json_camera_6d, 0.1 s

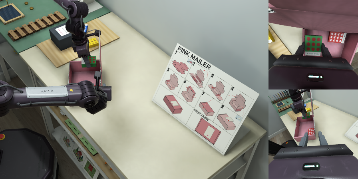R -148 -12 1504, -4 -29 96, 100 -1 4, 36. L -221 -139 1766, 19 66 72, 7 72 -69, 53. Base. Camera 2090, 0 -69 -73
{"right": {"position": [-0.148, -0.012, 1.504], "rotation": [0.006, -0.958, -0.287, 0.999, -0.007, 0.042], "gripper": 0.036}, "left": {"position": [-0.221, -0.139, 1.766], "rotation": [0.978, -0.185, -0.091, 0.073, 0.724, -0.685], "gripper": 0.053}, "base": [0.000, 0.000, 0.000]}

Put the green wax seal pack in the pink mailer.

{"right": {"position": [-0.147, -0.011, 1.503], "rotation": [0.006, -0.958, -0.287, 0.999, -0.007, 0.043], "gripper": 0.036}, "left": {"position": [-0.211, -0.106, 1.749], "rotation": [0.978, -0.191, -0.085, 0.082, 0.724, -0.685], "gripper": 0.038}, "base": [0.000, 0.000, 0.000]}
